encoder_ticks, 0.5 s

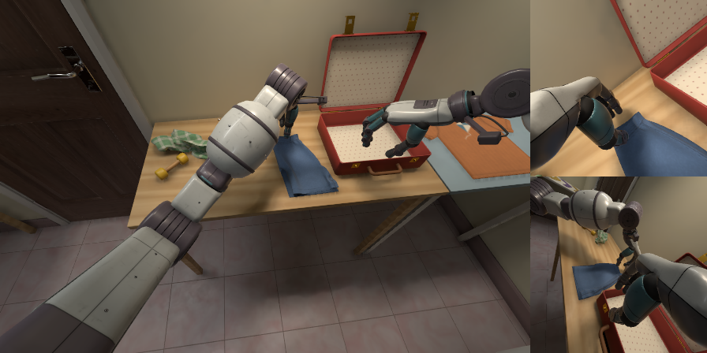R joints 29 76 -3 119 95 -53 -26, 590 -361 170, 9 12 -99, 64 76 15, 44, tips 21 26 153, 30 90 155, 6 91 154. L joints 70 0 -43 87 9 -89 37, 800 -147 70, -4 -1 -100, -99 13 3, 40, tips 22 -28 153, 30 -88 154, 6 -88 154. Torso joints 435. Base. Head -6 54. Camera 210 -8 599, 59 -6 -81, -10 -99 0
2378,2912,2009,3407,3134,1445,1755,44,21,26,153,30,90,155,6,91,154,2849,2052,1558,3034,2155,1035,2471,40,22,-28,153,30,-88,154,6,-88,154,435,0,0,2048,1980,2662

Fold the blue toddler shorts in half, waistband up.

2299,2938,2066,3414,3124,1501,1791,45,21,25,153,30,90,154,6,91,154,2847,2034,1555,3014,2104,998,2544,40,22,-28,153,30,-88,154,6,-88,154,436,0,0,2048,1980,2662
